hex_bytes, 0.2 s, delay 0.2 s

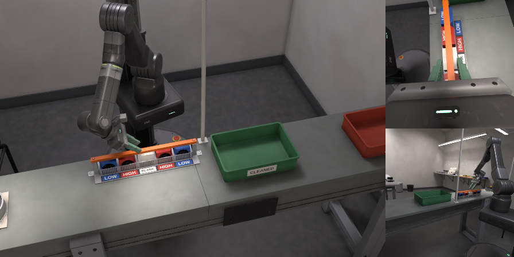R -223 1248 1199, 66 73 16, 24 0 -97, 32. Base. Camera 2097, 0 69 72, 100 1 0

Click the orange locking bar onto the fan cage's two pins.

8B77F862D800800800566800800800
